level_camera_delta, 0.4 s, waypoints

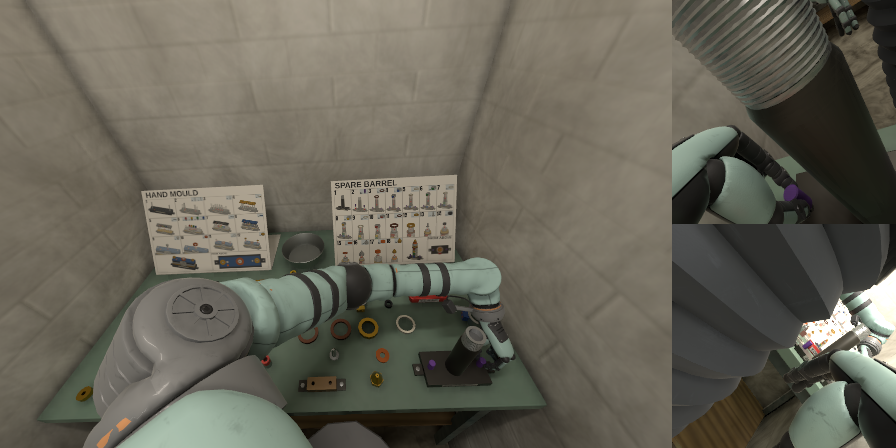R 213 626 -121, -2 93 36, -19 -36 91, 81, tips 13 -10 103, 18 89 104, 3 90 105. L 307 592 213, -12 99 -8, -51 1 86, 3, tips 13 -27 104, 13 -48 105, 5 -38 53. Base. Head 45 36. Camera 638, -3 63 78, 100 5 0

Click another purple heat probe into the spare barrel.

R500500500t500500500 L500510500500500500497t504476490i505523489m500500500 B500500500 E500500
